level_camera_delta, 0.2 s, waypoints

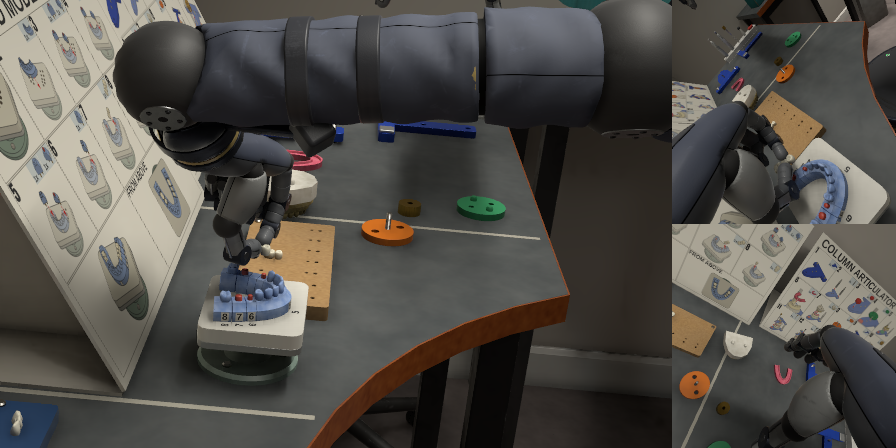R 128 230 1171, 0 100 0, -98 0 17, 96, tips 15 -12 123, 21 106 124, 4 106 125, -13 107 122, -28 104 102. L -33 390 852, 4 99 13, -39 13 -91, 0, tips 18 -35 106, 19 -54 108, 6 -44 64, -10 -42 57, -22 -41 52. Camera 472, 3 39 92, 100 -9 0

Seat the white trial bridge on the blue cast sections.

R500500500 L500509493499501500500t500497499i501503498m500500500r500500500l500500500
